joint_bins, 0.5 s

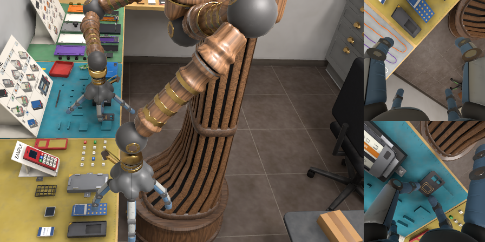R joints 25 62 -110 120 56 -88 11, 409 45 851, 0 0 -100, -1 100 0, 39, tips 0 -29 179, 144 0 159, 0 29 179, -144 0 160. L joints 107 124 -133 123 -75 39 -95, 262 686 1020, 0 0 -100, 0 -100 0, 195, tips 0 110 179, 110 0 179, 0 -110 179, -110 0 179. Torso joints 416. Base. Camera 255 1367 1937, -13 -76 -64, -99 9 9

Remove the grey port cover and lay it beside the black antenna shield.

128 130 131 131 131 125 129 51 128 128 128 128 128 128 128 128 128 127 128 127 128 128 128 128 128 128 128 255 128 128 128 128 128 128 128 128 128 128 128 128 128 128 128 128
